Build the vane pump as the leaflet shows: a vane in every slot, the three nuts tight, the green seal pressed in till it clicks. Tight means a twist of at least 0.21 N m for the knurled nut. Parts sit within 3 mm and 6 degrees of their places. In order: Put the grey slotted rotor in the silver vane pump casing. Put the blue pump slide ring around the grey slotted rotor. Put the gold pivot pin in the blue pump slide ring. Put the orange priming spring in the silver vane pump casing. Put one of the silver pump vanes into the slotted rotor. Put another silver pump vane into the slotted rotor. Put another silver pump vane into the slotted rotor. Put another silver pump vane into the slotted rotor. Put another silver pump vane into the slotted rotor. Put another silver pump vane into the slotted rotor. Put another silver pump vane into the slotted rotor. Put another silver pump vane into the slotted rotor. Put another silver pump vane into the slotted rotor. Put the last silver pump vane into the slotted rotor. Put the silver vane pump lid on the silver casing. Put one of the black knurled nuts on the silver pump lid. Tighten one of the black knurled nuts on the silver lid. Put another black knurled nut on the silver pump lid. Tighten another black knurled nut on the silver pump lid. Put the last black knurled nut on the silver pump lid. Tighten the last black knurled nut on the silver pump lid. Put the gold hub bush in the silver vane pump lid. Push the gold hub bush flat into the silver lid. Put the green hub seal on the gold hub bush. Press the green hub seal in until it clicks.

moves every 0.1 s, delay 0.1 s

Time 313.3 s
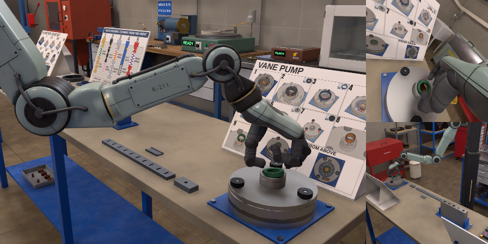C518 R549586422500600500600500491021t522528629i523584630m508552589r487548580e434548415

Ri500496500
Rt500502500
Rt500502500
Rt500499500
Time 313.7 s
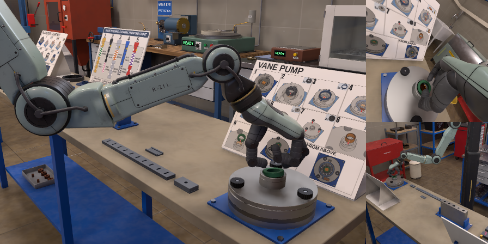C518 R549586422500600500600500491014t522532629i523579630m508552589r487548580e434548415

Rt500502499i500497499m500500498r500500498
Rt500502500i500500501m500500501r500500501
R500501500t500502500i500499500m500501500r500500499
R500503501i500501501m500500501r500500501
R500505501501500500500
R500505501m500500501
R499505500
